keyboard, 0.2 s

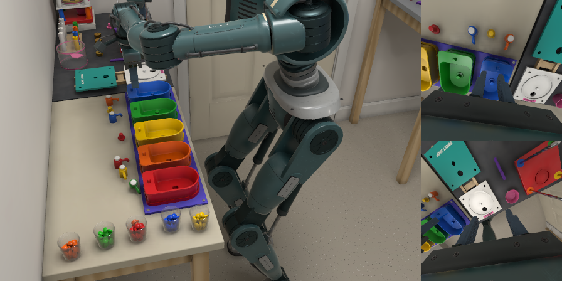R -227 632 1383, 0 100 0, 7 0 100, 60. L -227 713 1164, 0 100 1, -23 -1 97, 25. Base. Camera 801, 0 63 78, 100 0 0

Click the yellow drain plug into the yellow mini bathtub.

L> a41 f3 s21
